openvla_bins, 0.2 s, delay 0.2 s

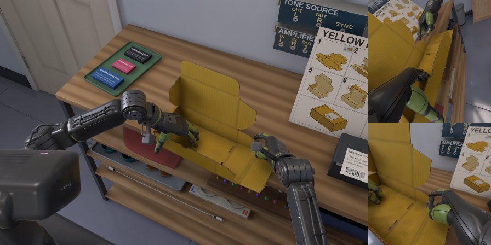R 202 99 1074, -42 36 83, 39 -76 53, 0, tips 33 78 95, 29 110 121, 5 41 64, -10 37 59, -22 37 55. L -24 73 1127, 1 65 76, -97 18 -14, 96, tips 15 12 123, 21 -106 124, 4 -106 124, -13 -107 122, -28 -103 103. Base. Camera 1704, -6 -64 -76

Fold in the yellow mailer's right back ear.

107 135 121 123 132 127 0 128 128 128 128 128 128 128 128 128 128 128 128 128 128 128 128 128 127 128 128 129 255 128 128 128 128 128 128 128 128 129 128 128 128 128 128 128 128 128 128
